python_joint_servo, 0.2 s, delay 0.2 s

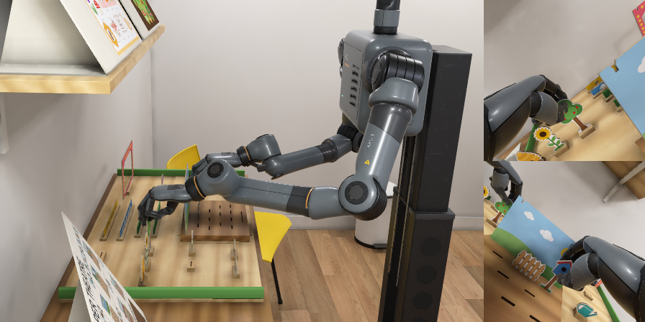R joints -11 15 -36 105 -47 -35 59, 525 -94 101, 51 3 -86, 86 7 51, 21, tips 17 36 123, 26 74 124, 6 73 124, -12 33 67. L joints 13 29 -35 91 -15 -37 55, 649 171 102, 41 -3 -91, -91 7 -41, 0, tips 21 -57 115, 25 -68 125, 6 -65 128, -12 -33 68. Torso joints 811. Base. Camera 486 1488 704, -4 -95 -31, -100 4 3
right.servo_j([-0.192, 0.269, -0.620, 1.833, -0.823, -0.618, 1.037])
right.gripper.move(0.021)
right.move_thumb(0.017, 0.036, 0.123)
right.move_index(0.026, 0.074, 0.124)
right.move_middle(0.006, 0.073, 0.124)
right.move_ring(-0.012, 0.033, 0.067)
left.servo_j([0.222, 0.509, -0.604, 1.594, -0.258, -0.649, 0.961])
left.gripper.move(0.000)
left.move_thumb(0.021, -0.057, 0.115)
left.move_index(0.025, -0.068, 0.125)
left.move_middle(0.006, -0.065, 0.128)
left.move_ring(-0.012, -0.033, 0.068)
torso.move(0.811)
base.move(0.000, 0.000, 0.000)

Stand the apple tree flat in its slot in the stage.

right.servo_j([-0.152, 0.309, -0.637, 1.977, -0.665, -0.761, 0.903])
right.move_index(0.026, 0.073, 0.124)
right.move_middle(0.006, 0.073, 0.125)
right.move_ring(-0.012, 0.033, 0.068)
left.servo_j([0.184, 0.500, -0.580, 1.633, -0.328, -0.629, 0.981])
left.move_thumb(0.024, -0.073, 0.103)
left.move_index(0.024, -0.056, 0.122)
left.move_middle(0.006, -0.055, 0.125)
